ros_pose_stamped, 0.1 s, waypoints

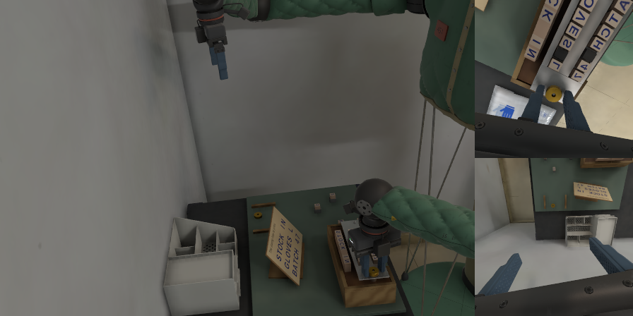R 746 -129 528, 0 0 -100, 0 100 0, 110. L 511 297 112, 0 -1 -100, -100 -4 0, 31. Camera 904 1076 961, -12 -85 -51, -97 21 -13
right_pose: {position: {x: 0.7456, y: -0.1294, z: 0.5281}, orientation: {x: 0.000, y: -1.000, z: 0.001, w: 0.001}}
right_gripper: {position: 0.1100}
left_pose: {position: {x: 0.5109, y: 0.2971, z: 0.1119}, orientation: {x: 0.721, y: -0.693, z: 0.003, w: 0.002}}
left_gripper: {position: 0.0315}

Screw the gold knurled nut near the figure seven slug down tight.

right_pose: {position: {x: 0.7453, y: -0.1297, z: 0.5278}, orientation: {x: 0.001, y: -1.000, z: 0.001, w: 0.001}}
left_pose: {position: {x: 0.5107, y: 0.2978, z: 0.1116}, orientation: {x: 0.808, y: -0.589, z: 0.001, w: -0.002}}
left_gripper: {position: 0.0135}
